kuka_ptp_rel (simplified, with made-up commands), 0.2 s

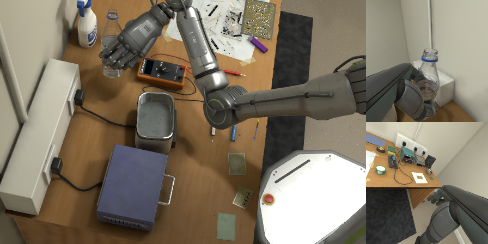R joints 27 46 96 42 -83 12, 688 -495 182, 0 0 -100, 100 0 0, 114, tips 18 -13 147, 25 124 148, 5 125 149, -15 125 145, -33 123 122. L joints 31 21 87 -44 -112 109, 666 565 163, 35 49 -80, 53 -81 -26, 46, tips 20 -23 148, 25 -84 149, 5 -89 149, -15 -86 144, -33 -82 130. Torso joints 736. Camera -138 1027 1391, 35 -36 -86, -57 -82 11

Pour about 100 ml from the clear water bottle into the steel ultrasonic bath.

L: PTP_REL {A1 3.58, A2 0.31, A3 -9.07, A4 3.17, A5 1.66, A6 10.88}
L: GRIP(31.1)
